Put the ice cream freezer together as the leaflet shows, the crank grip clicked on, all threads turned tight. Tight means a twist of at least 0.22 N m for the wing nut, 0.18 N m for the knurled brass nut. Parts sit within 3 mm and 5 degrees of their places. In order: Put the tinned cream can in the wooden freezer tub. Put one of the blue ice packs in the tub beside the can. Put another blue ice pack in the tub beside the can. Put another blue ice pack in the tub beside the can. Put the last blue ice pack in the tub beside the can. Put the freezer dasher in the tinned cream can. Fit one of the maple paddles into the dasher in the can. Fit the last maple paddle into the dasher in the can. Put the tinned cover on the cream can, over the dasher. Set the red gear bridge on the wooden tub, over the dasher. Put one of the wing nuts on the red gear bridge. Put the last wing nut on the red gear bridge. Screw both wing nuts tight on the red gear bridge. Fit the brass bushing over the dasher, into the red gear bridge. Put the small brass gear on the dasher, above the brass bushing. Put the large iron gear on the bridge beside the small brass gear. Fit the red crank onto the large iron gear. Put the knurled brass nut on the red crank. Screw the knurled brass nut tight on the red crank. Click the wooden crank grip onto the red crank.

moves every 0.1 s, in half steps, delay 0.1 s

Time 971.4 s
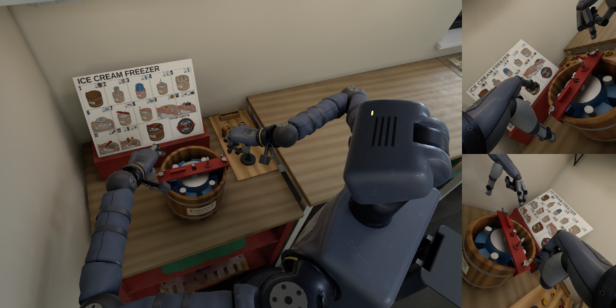C551 R514696414470595513414467538000t521544586i517551626m506544579r490540567l477538560e615661447 L454696392505595532485533407096t515512623i524395625m506394625r490460566l479461559e454651276

Rt496450519i505539496m500553532
Rt499471504i504518497m501538511
Rt500488498i503511497m501523501l501501500
Rt500495499
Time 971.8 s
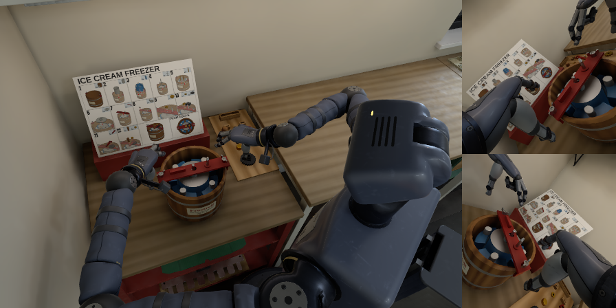C551 R514696414470595513414468538092t515492624i522599626m506598626r490540567l478538560e615661447 L454696392505595532485533407096t515512623i524395625m506394625r490460566l479461559e454651276

hold
Rm500502500
hold
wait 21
R496504501499490492500t500502501i500497501m500497500 L502502506489490499500t500494502i500503501m500503501
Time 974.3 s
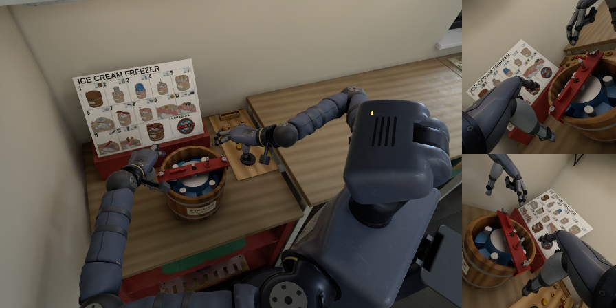C551 R514696414470595513414468538096t515488623i524605624m506606625r490540567l479539560e615661447 L454696392505595532485533407096t515512623i524395625m506394625r490460566l479461559e454651276

R492506503499478484500t500510501i500489501m500489500 L503506509480480498500t500484502i500511501m500512501e495456529
R491506503496474482500t500512501i500488501m500488500 L504508513477478499500t500484501i500512500m500512500e496448537
R491506503496474482500t500513501i500489500m500488500e496476506 L504510513477478501500i500510500m500511500e498460539
R490506501496474482500i500490499m500488500e491476505 L503508514477476501500t500491499i500509499m500511499
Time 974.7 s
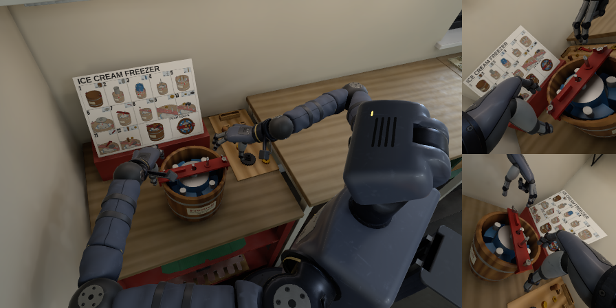C551 R512698414481598507405480523079t515499626i524593626m506594625r490540567l479539560e614656448 L455698394502598517500517402073t515496625i524408625m506406625r490460566l479461559e453642283

R487506500497474484500i500489500m500488500e487476504 L502508512478476499500t500486500i500512500m500512500
R487508500497474484500t500502498i500489500m500488500 L502508512478476499500t500485500i500511500m500512500
R490508501498474482500t500507499i500488500m500488500 L500508513479476501500t500488500i500512500m500512500
R490506501498474482500t500510500i500488500m500488500 L501502508488486502500t500492500i500512500m500512500
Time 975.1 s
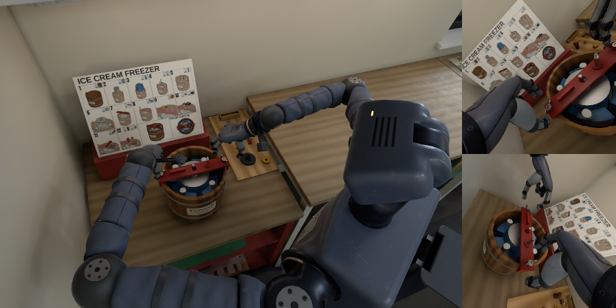C551 R510699414493600502400493504058t515506625i524579626m506579625r490540567l479539560e610652449 L455700396500600502518502402044t515481624i524421626m506421625r490460566l479461559e454637293

R490506501497476484500t500511500i500495500m500495500 L501502502496496501500t501497499i500503499m500503499
R494504500497486491500t500511500i500495500m500495500 Lt502477494i499511498m500511497r500499498l500500498
Rt500511500m500497500 Lt500499500i500501500m500502500r500499500l501500500
Rt500504499i499495499m500496499r500501499l500500499 Lt501482495i499512498m500511497r500500498l500500499
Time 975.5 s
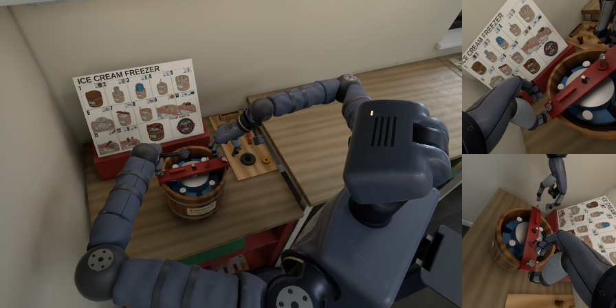C551 R509700414500600500400500493039t515518625i524571626m506572625r490540567l479539560e607651449 L455700396500600500519500402021t516467622i523431624m506431624r490460565l478461559e455637294

Rt502522494i498487497m500487496r500500497l500500498 Lt499510503i501499501m500499502r500500501l500500501
Rt500503500i500498500m500498500r500500499l500499500 Ll500500501
R499502498t501518496i500493499m500493498r500500499l500500499 L500502500
R499514498t499492502i501507501m500507502r500500501l500500501 L500516500
